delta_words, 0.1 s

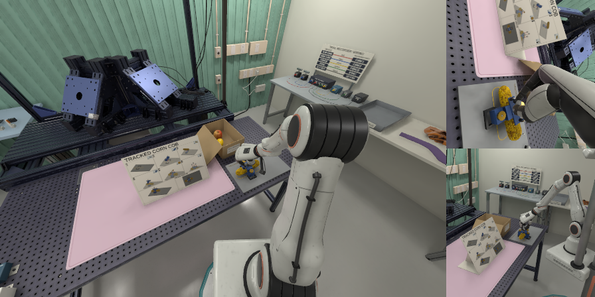R 139 729 594, 19 93 30, -93 7 36, 5, tips 20 45 177, 23 79 178, 9 64 89, -15 61 80, -31 59 72. Base. Camera 848, 0 70 71, 100 0 0

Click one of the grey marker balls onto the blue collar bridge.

R right 0 open 1t500499499i500501500m500500500r500500499l501499500 B500500500
